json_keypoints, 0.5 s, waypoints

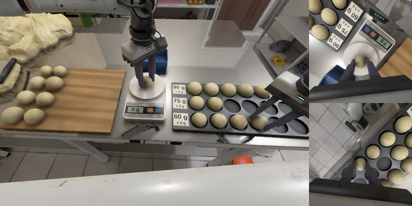R 303 -378 31, 0 0 -100, 86 50 0, 41. L 488 2 59, 0 0 -100, -61 79 0, 41. Base. Head -4 56. Camera 141 -5 419, 56 -4 -83, -7 -100 0
{"right": {"points": [303.2, -377.7, 151.5, 277.0, -393.1, 31.4, 329.7, -362.5, 31.5]}, "left": {"points": [487.8, 2.0, 179.3, 469.4, 25.8, 59.3, 506.6, -22.3, 59.4]}, "base": [0.0, 0.0, 0.000], "head": [-0.069, 0.977]}

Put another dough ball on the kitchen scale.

{"right": {"points": [303.0, -377.7, 150.0, 268.8, -397.8, 29.9, 338.0, -357.8, 30.1]}, "left": {"points": [487.7, 2.1, 179.6, 460.1, 37.7, 59.5, 515.6, -34.1, 59.7]}, "head": [-0.069, 0.976]}
